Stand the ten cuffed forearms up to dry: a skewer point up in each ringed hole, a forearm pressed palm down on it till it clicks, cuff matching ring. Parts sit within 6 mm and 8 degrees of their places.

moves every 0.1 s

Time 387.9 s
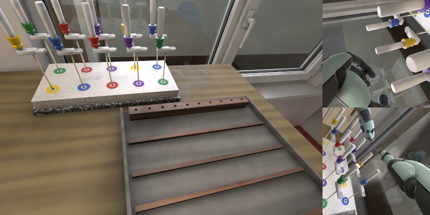C545 R532507356484598510416481550025t547587563i522621581m503629586e588509287 L455519372457564564420505441021t514484591i514437591m505463562e427519270 E486523

L496520504502492501500
L496519504501495501500
L496514502501497500500e501505503
L497509500
L498504498500500500500
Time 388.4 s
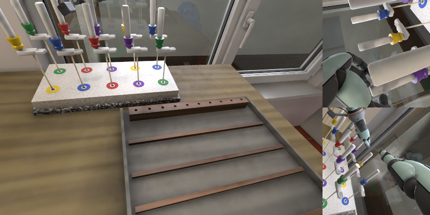C545 R532507356484598510416481550025t547587563i522621581m503629586e588509287 L453528375452562562424506435021t514484591i514437591m505463562e425522271 E486523

L499502498
L499501499
hold
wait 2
Lt500495500i500505500
hold
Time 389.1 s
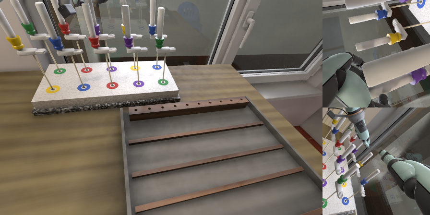C545 R532507356484598510416481550025t547587563i522621581m503629586e588509287 L453528375452562562424505435020t514483591i514438591m505463562e425523271 E486523

Li500505500
Lt500498500i500505500
Lt500498500i500505500
Li501505500
Lt501497500i501505500
